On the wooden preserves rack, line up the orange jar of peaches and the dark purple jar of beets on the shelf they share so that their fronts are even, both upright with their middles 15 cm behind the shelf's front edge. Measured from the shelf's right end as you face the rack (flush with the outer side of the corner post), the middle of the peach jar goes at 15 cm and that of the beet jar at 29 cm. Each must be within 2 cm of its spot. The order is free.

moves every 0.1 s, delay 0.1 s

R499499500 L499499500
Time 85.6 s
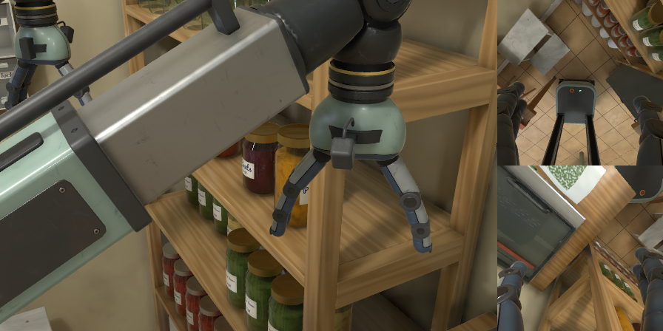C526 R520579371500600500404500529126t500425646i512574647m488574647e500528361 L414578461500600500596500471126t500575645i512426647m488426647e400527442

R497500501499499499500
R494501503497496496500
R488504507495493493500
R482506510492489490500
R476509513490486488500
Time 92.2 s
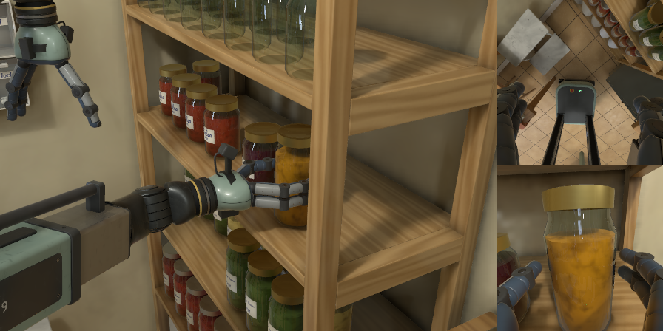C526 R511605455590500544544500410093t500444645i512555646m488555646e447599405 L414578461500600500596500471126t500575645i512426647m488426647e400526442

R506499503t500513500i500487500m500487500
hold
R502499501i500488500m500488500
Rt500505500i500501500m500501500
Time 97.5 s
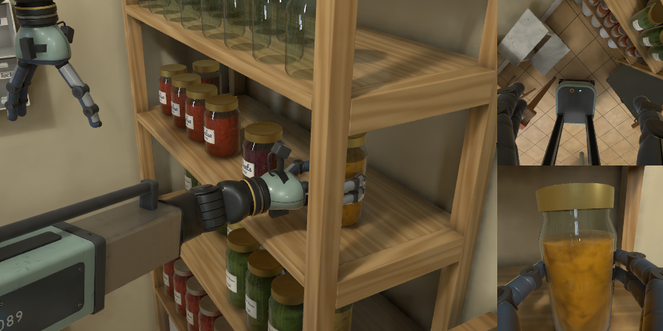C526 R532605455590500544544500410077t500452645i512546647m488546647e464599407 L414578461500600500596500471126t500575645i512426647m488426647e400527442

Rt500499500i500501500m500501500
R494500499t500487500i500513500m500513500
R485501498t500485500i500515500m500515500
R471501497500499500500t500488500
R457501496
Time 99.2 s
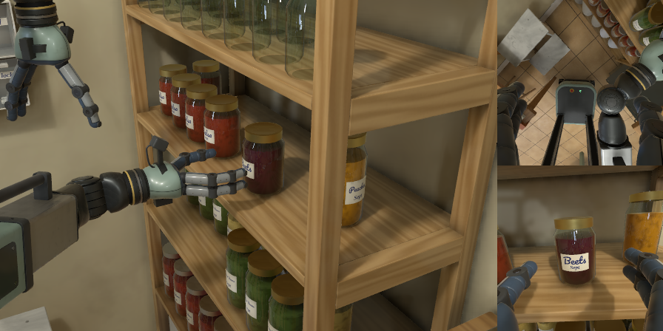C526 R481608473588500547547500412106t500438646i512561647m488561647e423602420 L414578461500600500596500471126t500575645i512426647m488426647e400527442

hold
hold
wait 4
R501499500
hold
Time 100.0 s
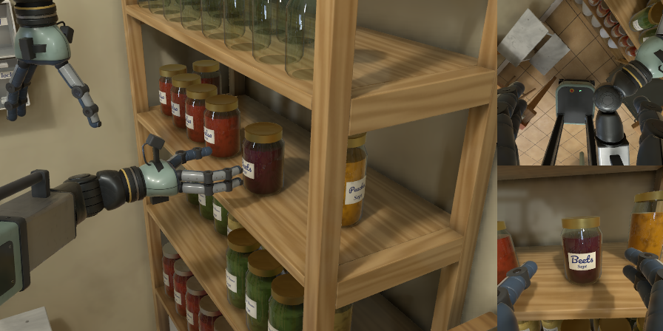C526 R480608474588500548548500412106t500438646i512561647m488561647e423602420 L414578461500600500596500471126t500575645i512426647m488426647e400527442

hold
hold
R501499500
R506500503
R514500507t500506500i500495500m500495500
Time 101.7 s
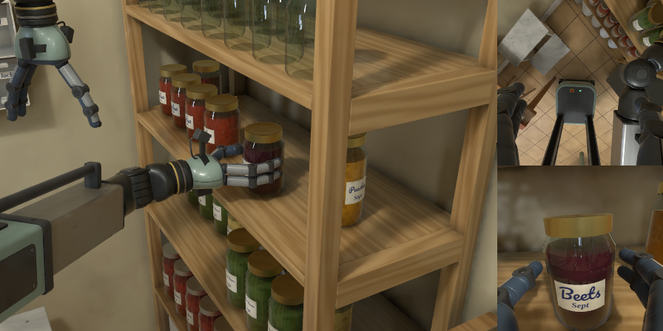C526 R499610483588500548548500412093t500444645i512555647m488555647e438604430 L414578461500600500596500471126t500575645i512426647m488426647e400527442

Rt500513500i500489500m500489500
hold
Ri500489500m500489500
Rt500498500i500500499m500500499
Rt500506500i500492500m500492500
Rt500520498i500482499m500482499
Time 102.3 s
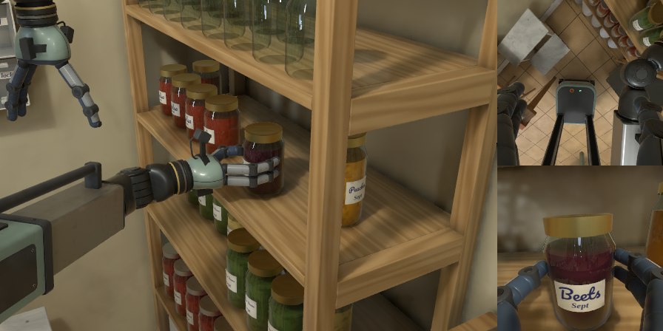C526 R499610483588500548548500412077t500453646i512547647m488547647e438604430 L414578461500600500596500471126t500575645i512426647m488426647e400527442

Rt500531494i500474497m500474497
hold
R499496501t500534492i500471495m500471495
R499491500t500534492i500470495m500470495
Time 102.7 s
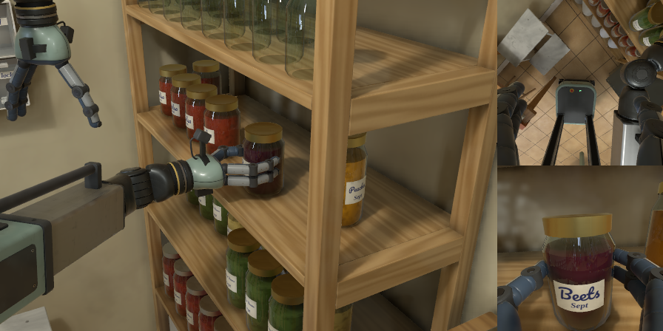C526 R499610483588500548548500412073t500455645i512545647m488545647e438604430 L414578461500600500596500471126t500575645i512426647m488426647e400527442

R499486500
R499482499
R499484499
R500488499
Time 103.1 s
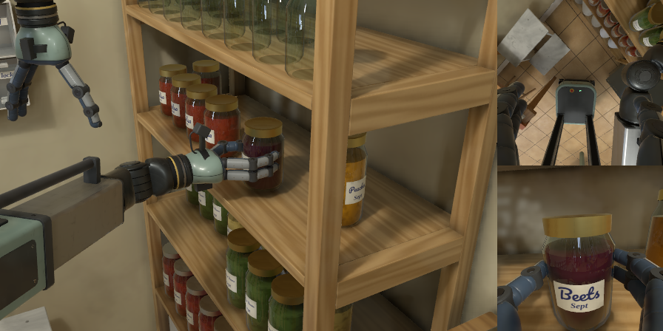C526 R498606483588500548548500412073t500455645i512545647m488545647e438602430 L414579461500600500596500471126t500575645i512426647m488426647e400527442

hold
hold
hold
hold
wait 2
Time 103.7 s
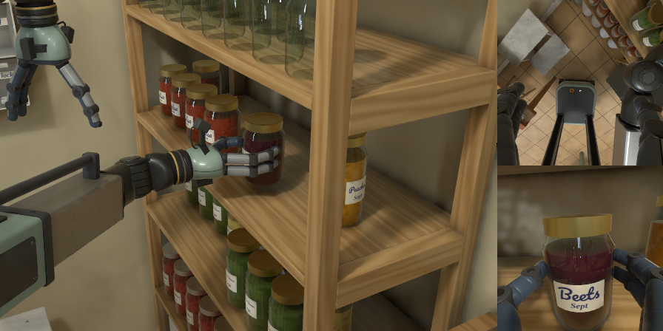C526 R499605483588500548548500412073t500455645i512545647m488545647e438600430 L414579461500600500596500471126t500575645i512426647m488426647e400527442

R498497499
hold
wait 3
R508497501
R519497502
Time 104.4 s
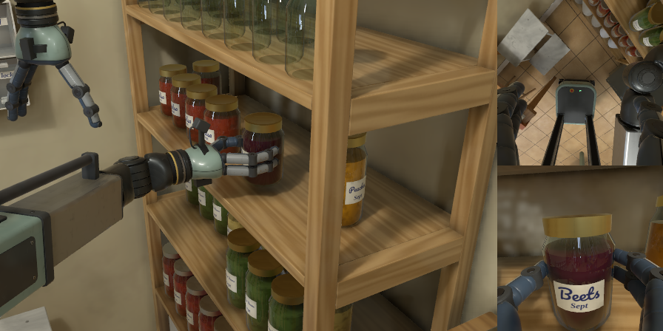C526 R498605483588500548548500412073t500455645i512545647m488545647e438600430 L414579461500600500596500471126t500575645i512426647m488426647e400527442

R531497504
R538498505
R536500505
R529502504
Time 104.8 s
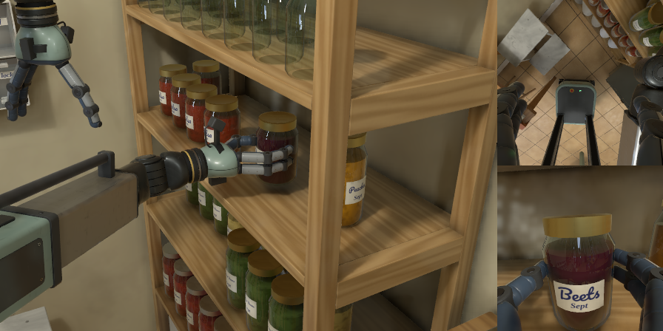C526 R507605484588500548548500412073t500455645i512545647m488545647e445600432 L414579461500600500596500471126t500575645i512426647m488426647e400527442

R518506503
R510508501
R503509500
R500508499
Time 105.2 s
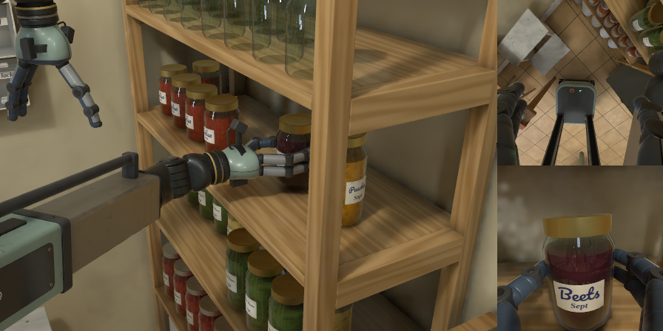C526 R515608486588500548548500412073t500455645i512545647m488545647e452603434 L414579461500600500596500471126t500575645i512426647m488426647e400527442

R499505499
hold
hold
hold
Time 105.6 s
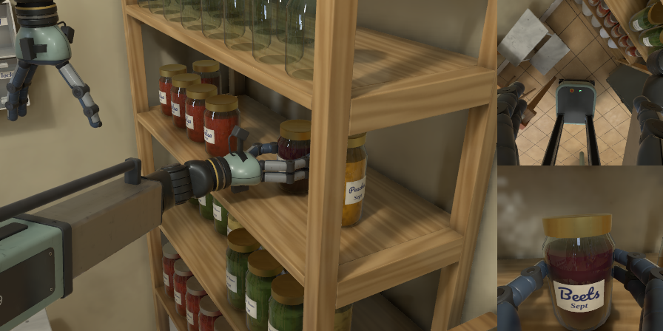C526 R515610486588500548548500412073t500454645i512545647m488545647e453604434 L414578461500600500596500471126t500575645i512426647m488426647e400527442

R499500499t500518498i500485499m500485499
Rt500499500i500500501m500500501
Rt500498500i500502500m500502500
hold
R496500498t500499500i500502500m500502500
R490499495t500497500i500504500m500504500
R479499489t500484500i500514500m500514500
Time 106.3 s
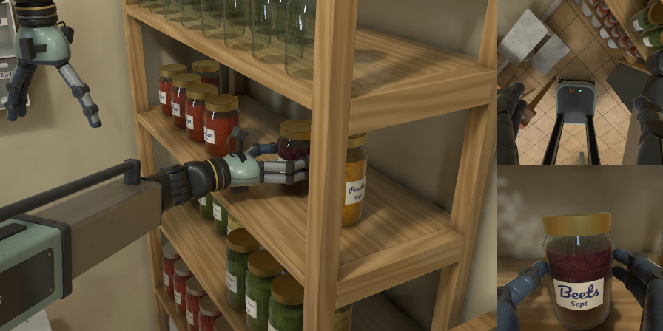C526 R515610485588500548548500412078t500452645i512547647m488547647e452604434 L414579461500600500596500471126t500575645i512426647m488426647e400527442

R468498483t500486500
R459498478
R453497475
R449496473
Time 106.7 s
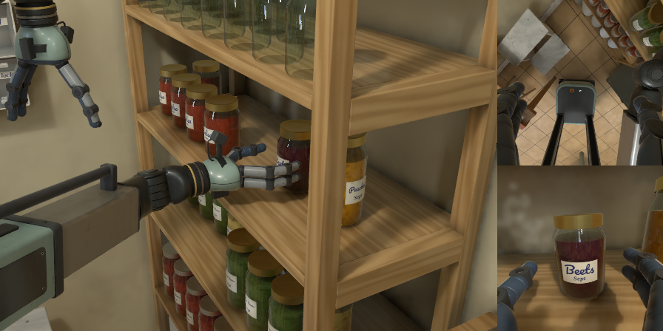C526 R502610479588500548548500412105t500438645i512560647m488560647e441604426 L414578461500600500596500471126t500575645i512426647m488426647e400527442

R447495472
R449495473
R454495475
R463496480
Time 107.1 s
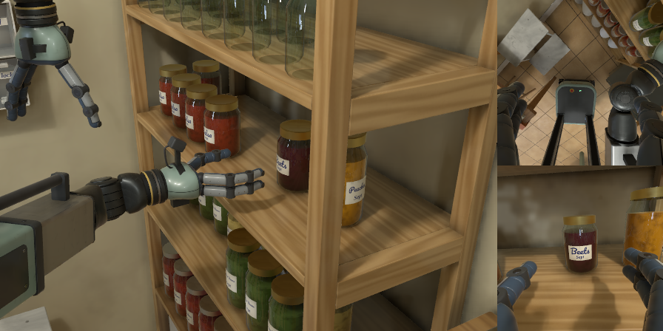C526 R487608471588500548548500412106t500438645i512561647m488561647e430603419 L414578461500600500596500471126t500575645i512426647m488426647e400527442

R472497485
R482499491
R491499495
R496499498
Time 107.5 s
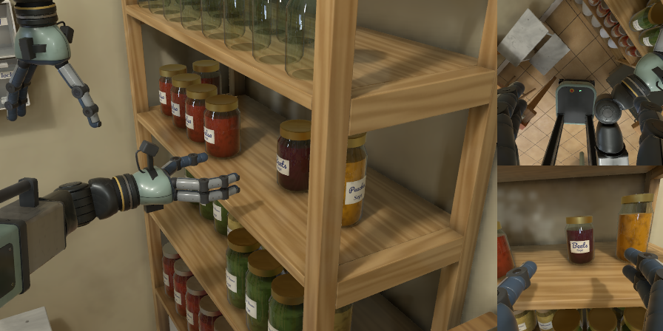C526 R478608466588500548548500412106t500438645i512561647m488561647e421602413 L414578461500600500596500471126t500575645i512426647m488426647e400527442

hold
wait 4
R500500501
hold
hold
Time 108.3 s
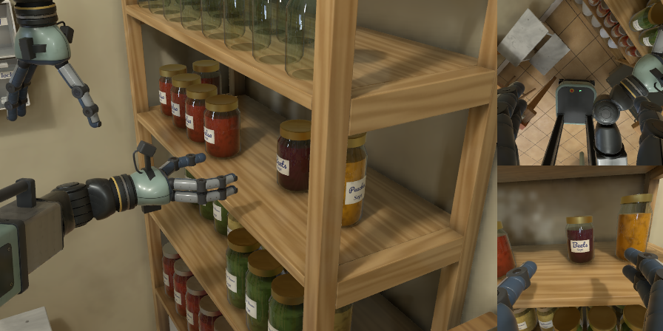C526 R478608466588500548548500412106t500438645i512561647m488561647e421602413 L414578461500600500596500471126t500575645i512426647m488426647e400527442

R500499500
hold
hold
hold
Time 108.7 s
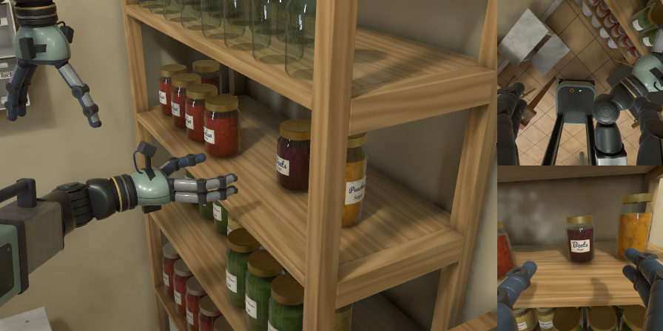C526 R478608466588500548548500412106t500438645i512561647m488561647e421602413 L414578461500600500596500471126t500575645i512426647m488426647e400527442

hold
hold
hold
hold
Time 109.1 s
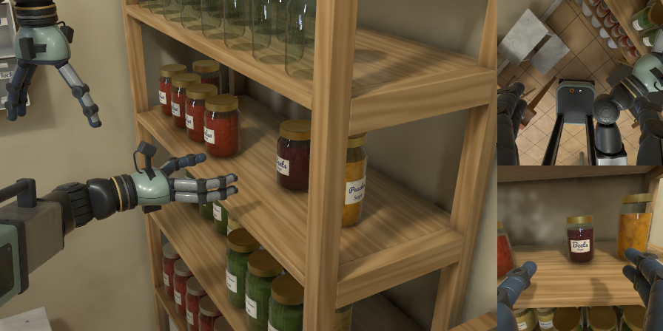C526 R478608466588500548548500412106t500438645i512561647m488561647e421602413 L414578461500600500596500471126t500575645i512426647m488426647e400527442

done
